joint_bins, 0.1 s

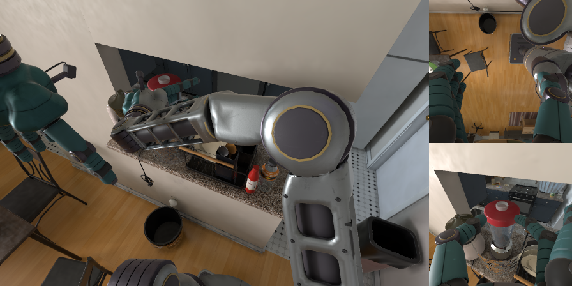R joints -47 52 28 98 56 -63 28, 607 546 470, 88 42 -23, 43 -90 0, 75, tips 0 -52 232, 37 161 210, 0 51 234, -37 163 208. L joints 17 -36 -5 110 -22 98 64, 178 483 551, 0 -1 -100, 0 -100 1, 202, tips 0 120 232, 37 -117 234, 0 -117 234, -37 -117 234. Torso joints 394. Camera 44 37 949, 61 27 -75, 41 -91 0

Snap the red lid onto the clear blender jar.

126 125 129 134 130 124 131 96 128 128 128 128 128 128 128 128 128 128 129 127 128 128 128 128 128 128 128 255 128 128 128 128 128 128 128 128 128 128 128 128 128
